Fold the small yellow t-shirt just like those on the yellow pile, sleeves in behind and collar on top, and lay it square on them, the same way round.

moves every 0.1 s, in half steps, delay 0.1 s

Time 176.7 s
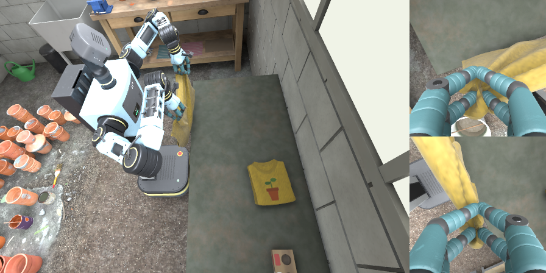C560 R449684385515599500592486463000t518496631i519505633m481506630r481490630e436637310 L453684457515599500463506407000t519503630i519495632m481494630r481512630e415649524

R533528498499500492500 L538524499499500490500e504504499
R543524498499500490500 L547520498500500488500
R553520497500500488500 L555518499500500488500
R559518498502500488500 L559516498500502488500
R563518498502500488500e512522504 L563516498500502488500
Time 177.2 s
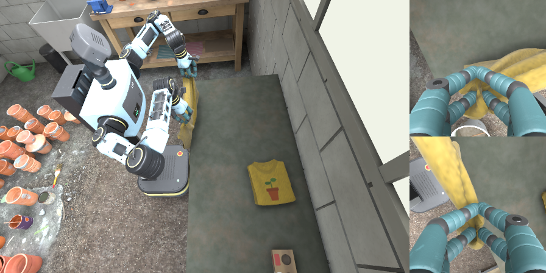C560 R458690385521598499591481463000t518496631i519505633m481506630r481490630e437640310 L463690457522598500464508407000t519503630i519495632m481494630r481512630e417651524

R565518499500500488500 L565516499500500488500
R565518497500500488500 L563516498502500488500
R563518496500500486500 L561518498500500488500
R559520498500500488500 L557520498500500488500
R557522498500500488500 L555522497500500488500
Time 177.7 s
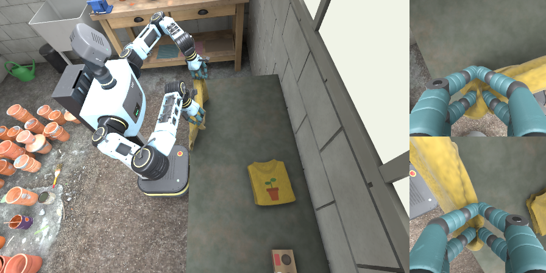C560 R473694385529596499589473463000t518496631i519505633m481507630r481491630e439644311 L477694457529596500464510407000t519503630i519495632m481494630r481512630e421652521

R553526499499500490500 L553524499502500488500
R553528499501500490500 L551526499501502490500
R553530499501500490500 L551528499499500490500
R551530497501500490500 L549528498499500490500
R551530497499500490500 L549530498499500490500
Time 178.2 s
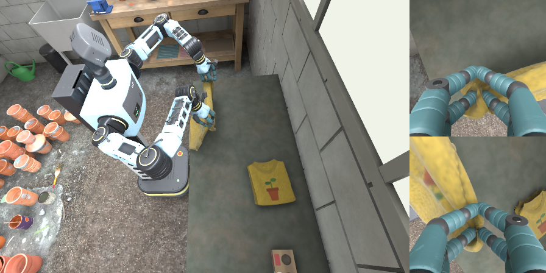C560 R485700385535594499587467463000t518496631i519505633m481507630r481491630e441648313 L489700457535593500465513407000t519503630i519495632m481494630r481512630e425654519

R549532496499500490500e509512511 L549530498499500490500
R549532498499500490500 L549532498499500490500
R549534498501500490500 L547532498501500490500
R549534498501500490500 L547534498501502490500
R547536498501500490500 L545534498499502490500
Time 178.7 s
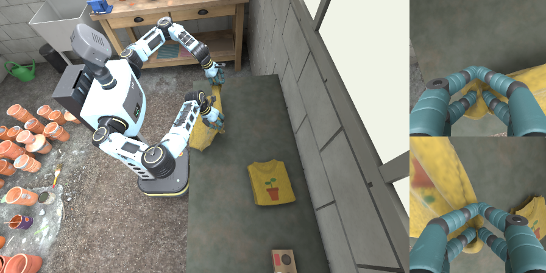C560 R496708384541591499585462463000t518496631i519505633m481507630r481491630e443651315 L500707457541591500466515407000t519503630i519495632m481494630r481512630e429658516

R545536498501500490500 L545536498499500492500
R544538500499500492500 L543536498499500492500
R545538498499500492500 L543538498501500492500
R545540498501500492500 L543538498501500492500
R543540498501500490500 L542538500499500492500
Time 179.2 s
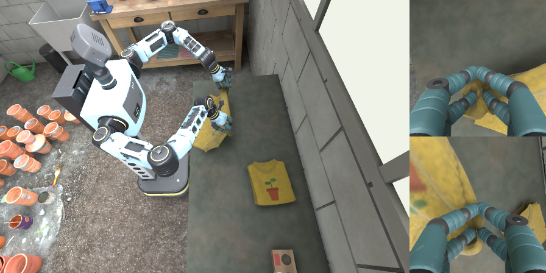C560 R507716384546589499582457463000t518496631i519505633m481507630r481491630e446656319 L510715457546589500467517407000t519503630i519495632m481494630r481512630e433661512

R543542498501500490500e511520522 L542538500499500490500e521510481
R542540500e506512515 L542540500499500490500e519512480
R542540500501500492500e511522524 L543538498499500490500
R543540498499500492500e509528521 L543538498499500492500
R543542498499500490500e511528524 L543540498501500492500
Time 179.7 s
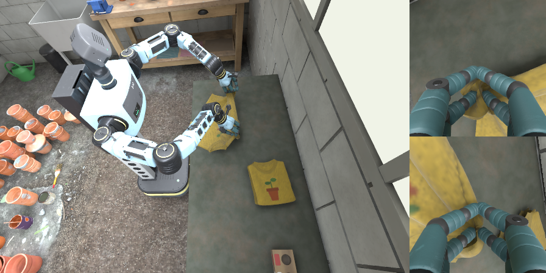C560 R517725384551586499580453463000t518496631i519505633m481507630r481491630e448660323 L520724457551586499468518407000t519503630i519495632m481494630r481512630e437664508

R543542498 L542540500501500492500
R542540500501500492500 L541538497501502492500
R540538499501500492500 L538536499499500492500
R538534499501500492500 L536534499
R533530498501500494500 L533530498499500494500
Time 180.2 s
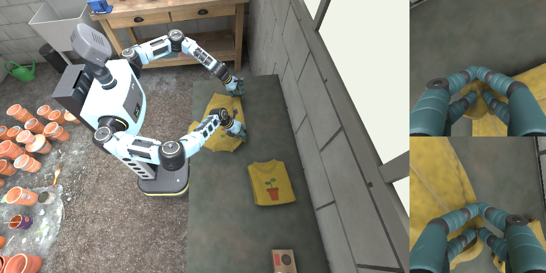C560 R526734384555583499577448463000t518496631i519505633m481507630r481491630e450666328 L530733457555583500469520407000t519503630i519495632m481494630r481512630e441669503

R529526498501500494500 L531526498
R524522499 L524522499501500494500
R520520499501500496500 L520518499
R516516500501500496500 L514514500501500496500
R512512500 L512512498
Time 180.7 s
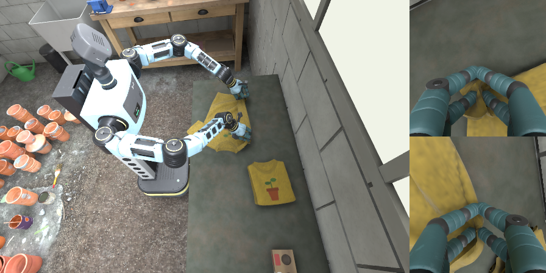C560 R533740384557582499576446463000t518496631i519505633m481507630r481491630e450670333 L536738456558582500470521407000t519503630i519495632m481494630r481511630e443673498

R508508497 L508508499
R504506499500500498500 L504504499500500498500
hold
hold
hold
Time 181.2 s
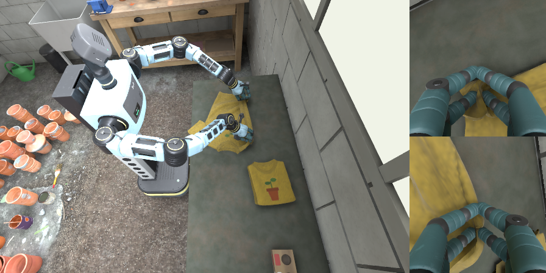C560 R534742384559581499575445463000t518496631i519505633m481507630r481491630e450672334 L538740456559581499470521407000t519503630i519495632m481494630r481511630e444673497

R498498498 L498498500
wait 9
R496494499 L496496499
R496490499 L494492499502502500500
R494482499 L490484499
R490476499500498502500 L486476498502504502500
R488466498499498504500 L482468500502504502500
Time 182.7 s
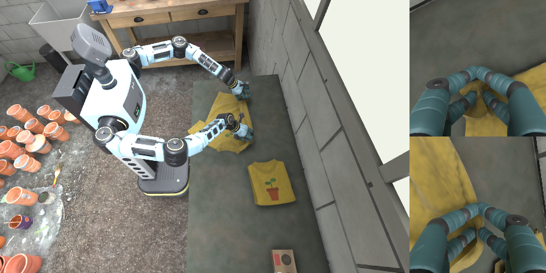C560 R534740384559581499575445463000t518496631i519505633m481507630r481491630e450670333 L537739456559581499469522407000t519503630i519495632m481494630r481511630e443672498

R484456498 L476462499503506504500e494476515
R480446497497498506500e499464490 L472454498503506504500e491470519
R476438499497498506500 L466446499505508507500
R472430498497498508500 L460438499505508507500
R466426499499498508500 L454434500507510507500
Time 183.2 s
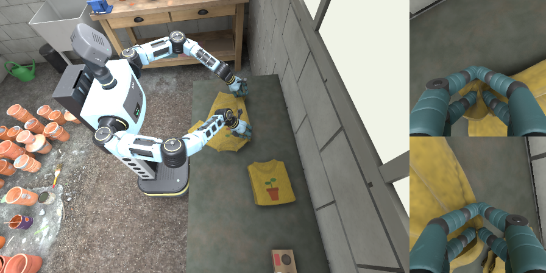C560 R531730384556583499578448465000t518496631i519505633m481507630r481491630e450663329 L532730456556583499464523409000t519503630i519495632m481494630r481512630e441667503

R462422499499496508500 L450432499507510509500
R458420498499496508500 L446430499509512509500
R456420498497496510500 L442432498507512509500
R452422500497496510500e490458485 L440436498507512509500
R450426499497496510500e490460487 L439440500507512511500e481468520
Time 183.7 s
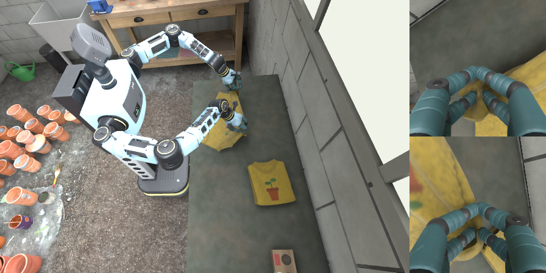C560 R522713384551586500581452468000t518496631i519505633m481507630r481491630e448655323 L521715456551586499456525414000t519503630i519495632m481494630r481512630e436660510

R447430501499496510500e490464487 L438442498509512511500
R448434499499498510500e490470487 L437446500509510511500
R446438499499498510500e489470488 L436448499509510509500
R444440498498498512500e487470488 L434452499505508511500
R440440498498498512500 L430454499502506512500
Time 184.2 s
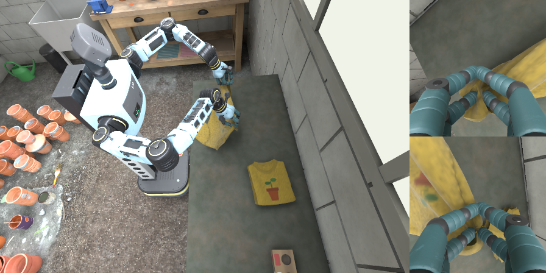C560 R511699384545589500585457470000t518496631i519505633m481507630r481491630e445647319 L507704456545589500447526419000t519503630i519495632m481494630r481512630e431654514

R436438499498500512500 L426456498502502512500
R431438501498500512500 L423456500502500514500
R427440500500500514500 L421456499502500514500
R423444500500500514500 L417458499500500514500
R419446499500500514500 L415462499500500514500
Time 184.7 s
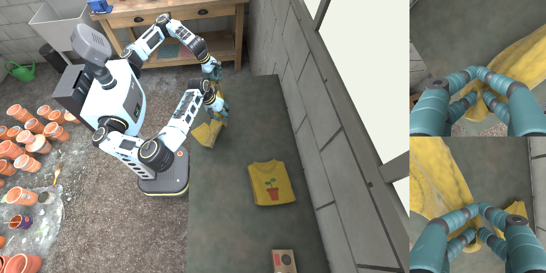C560 R497686385537593500589464471000t518496631i519505633m481507630r481491630e441642316 L491694456537593500444522420000t519503630i519495632m481494630r481512630e426652518

R417450501500502512500e485472492 L415466501500500514500
R417456501498500512500e485472492 L415470501500500514500
R417464501498500514500 L415476501502500514500
R417474499500500514500 L417482499502500514500
R417484499500502514500 L419492499502500514500
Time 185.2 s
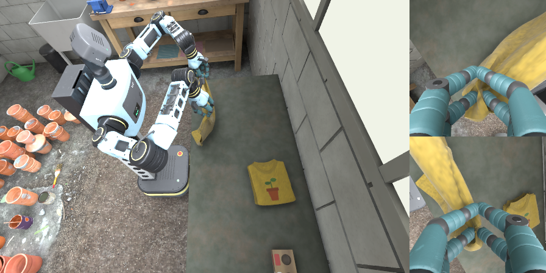C560 R479677385529596500592472471000t518496631i519505633m481506630r481491630e438637314 L473688456529596500443517420000t519503630i519495632m481494630r481512630e420650522

R413498498500502516500 L415502499500500516500
R407508500500500516500 L411514500500500516500
R403522501500500518500e492500487 L407528502500500518500e469506518
R401532501500500518500 L409540502500500518500
R407542500500500518500 L417548501502500518500
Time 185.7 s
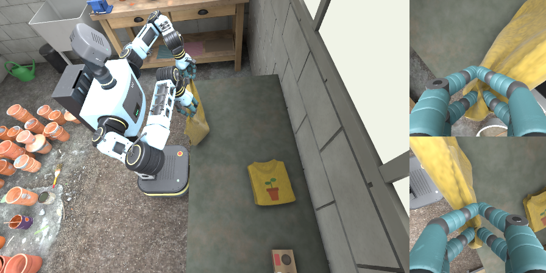C560 R460678385519598500594482471000t518496631i519505633m481506630r481490631e436636311 L455690456518598500441511420000t519503630i519495632m481494630r481512630e414651525

R419548499500500518500 L434554499502500518500
R444554498500500516500 L458558498500500518500
R466558497500500516500 L480560499500502516500
R484562500500500512500 L494566501500500512500
R492566499501500510500 L498568500501500508500
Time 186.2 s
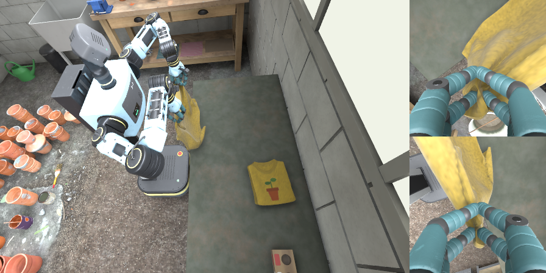C560 R447689385508600500595492471000t518496631i519505633m481506629r481490631e437641310 L444703456506600500440504420000t519503630i519495632m481494630r481512631e412655527

R498568500501500508500 L498570500
R500568498501500506500 L500568500499502504500
R502564498501500506500e508526501 L502562500499502504500
R504558499 L504554499
R504548501499500504500 L504544499500500502500
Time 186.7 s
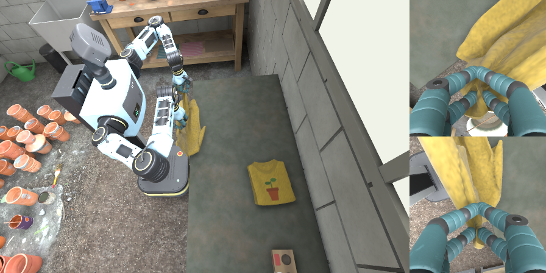C560 R447703385502600500596498471000t518496631i519505633m481506629r481490631e439647309 L444717456501600500440501420000t519503630i519495632m481494630r481512631e414660526

R504540501 L504536499500500502500
R502528498 L502526498
R500518498 L502518498
R500508498
hold
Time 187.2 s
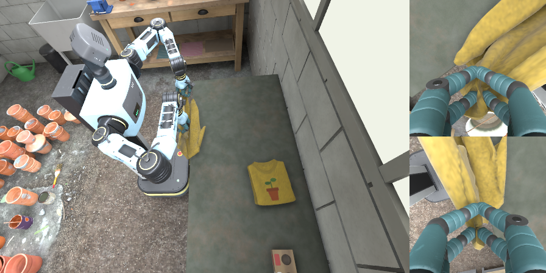C560 R448710385501600500596499471000t518496631i519505633m481506629r481490631e440650310 L445724456500600500440500420000t519503630i519495632m481494630r481512631e415662526

hold
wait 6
R498496498 L498496500
R498492498 L500492500
R500484498 L500484500500500498500
R500476498500500498500 L502476500
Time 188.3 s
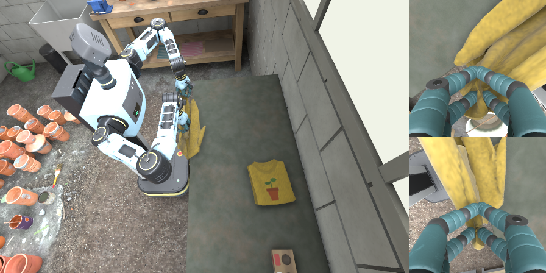C560 R448710385501600500596499471000t518496631i519505633m481506629r481490631e440649310 L446723456501600500440500420000t519503630i519495632m481495630r481512631e415662526

R502468498501500496500 L502466500501500496500e498484500
R502460498501500494500 L504458501501502496500e498480500
R502450498501500494500 L504446501501502494500
R502442498499500492500 L504440499501500492500
R502434498499500492500 L506432499501500492500
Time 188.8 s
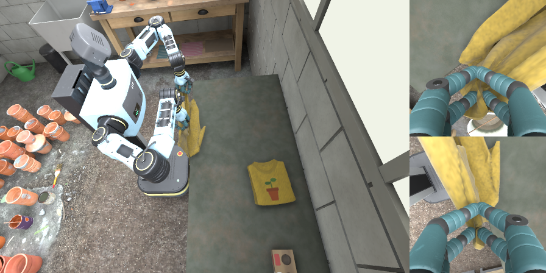C560 R449701385505600500596496471000t518496631i519505633m481506629r481490631e439645309 L447714456504600500440502420000t519503630i519495632m481494630r481512631e414658526

R502430498499500492500 L506428499501500492500
R502428498499500492500 L506426501501500492500
R504428499499500490500e488464502 L504426501499500492500
R502428498499500490500e487464504 L504426501499500492500
R502428498499500490500e487466504 L504426501501502492500
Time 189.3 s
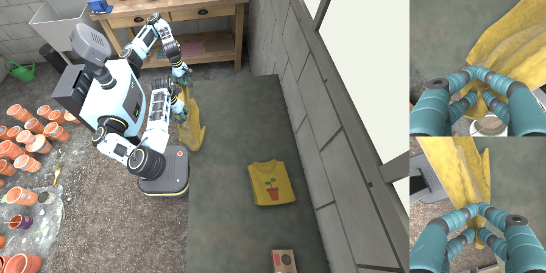C560 R450685385512599500595489471000t518496631i519505633m481506629r481490631e436638310 L449698456511599500441506420000t519503630i519495632m481494630r481512631e413653526

R500428498499500490500e487468504 L502426498501502490500
R500428498499500490500 L502426498502502488500
R500428498500500488500 L502426498500500488500
R500428498500500488500 L500426498500500488500
R500430498500500488500 L500428500500500488500
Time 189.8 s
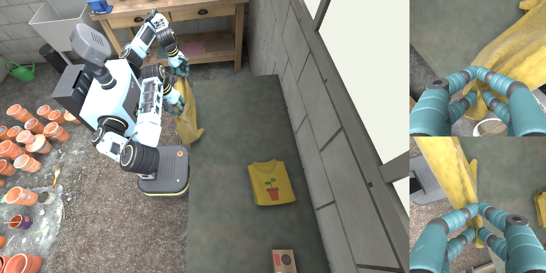C560 R451670385520598500594481471000t518496631i519505633m481506630r481490631e433632311 L450682456519598500441511420000t519503630i519495632m481494630r481512631e413648525

R500434498500500488500 L500432500500500488500
R498442498499500490500 L500440500502500488500e497474494
R498448500499500490500 L500446498501500490500
R498458500499500492500 L498456498501500492500
R498466498 L498464498501500494500
